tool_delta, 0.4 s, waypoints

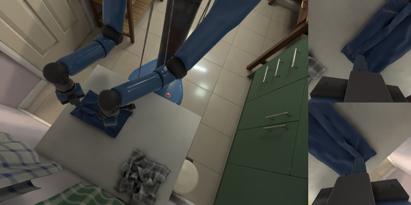R -310 680 192, -3 97 -22, -86 -14 -49, 0. L -148 679 110, -15 98 -16, -12 14 98, 0. Base. Camera 1521, 8 95 30, 100 -8 0

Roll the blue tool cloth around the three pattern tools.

R525517510511491452500 L537491511488491548500 B500500500
